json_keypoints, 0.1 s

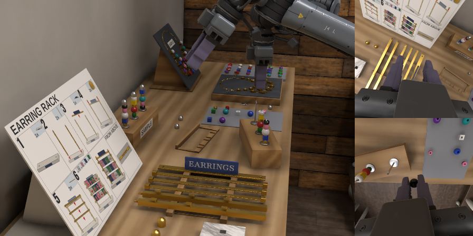R 248 -52 165, 0 0 -100, 10 -100 0, 16. L 431 301 327, 57 8 -82, 14 -99 0, 40. Base. Camera 364 1515 655, 8 -93 -36, -100 -9 1
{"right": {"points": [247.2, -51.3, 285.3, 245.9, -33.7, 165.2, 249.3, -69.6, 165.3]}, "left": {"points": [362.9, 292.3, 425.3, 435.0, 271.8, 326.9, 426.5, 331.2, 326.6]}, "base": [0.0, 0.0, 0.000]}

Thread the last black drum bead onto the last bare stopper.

{"right": {"points": [256.2, -10.4, 286.7, 254.3, 4.6, 166.7, 258.1, -25.3, 166.7]}, "left": {"points": [362.9, 292.4, 425.5, 434.9, 271.9, 327.1, 426.5, 331.3, 326.8]}}
